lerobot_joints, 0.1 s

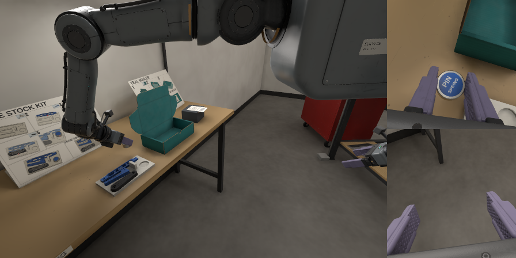R joints -44 -8 42 115 -67 -15 166, 209 -307 11, 65 35 -67, 57 -81 13, 94. L joints 4 92 -82 71 38 35 -95, 298 671 81, 66 -31 -68, -44 -90 -1, 37. Torso joints 494. Base. Camera -428 342 509, 89 2 -46, 0 -100 -4
{"right_j1.pos": -43.8, "right_j2.pos": -7.8, "right_j3.pos": 42.3, "right_j4.pos": 115.0, "right_j5.pos": -66.6, "right_j6.pos": -15.4, "right_j7.pos": 166.5, "right_grip.pos": 100, "left_j1.pos": 4.3, "left_j2.pos": 92.0, "left_j3.pos": -81.8, "left_j4.pos": 71.4, "left_j5.pos": 37.5, "left_j6.pos": 35.0, "left_j7.pos": -95.5, "left_grip.pos": 40, "t1.pos": 494.4, "forward.pos": 0.0, "left.pos": 0.0, "turn_left.pos": 0.0}

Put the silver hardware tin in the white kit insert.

{"right_j1.pos": -43.8, "right_j2.pos": -7.8, "right_j3.pos": 42.3, "right_j4.pos": 115.0, "right_j5.pos": -66.6, "right_j6.pos": -15.4, "right_j7.pos": 166.5, "right_grip.pos": 100, "left_j1.pos": 0.9, "left_j2.pos": 95.2, "left_j3.pos": -85.0, "left_j4.pos": 79.7, "left_j5.pos": 42.5, "left_j6.pos": 32.8, "left_j7.pos": -99.6, "left_grip.pos": 29, "t1.pos": 494.4, "forward.pos": 0.1, "left.pos": 0.0, "turn_left.pos": 0.0}
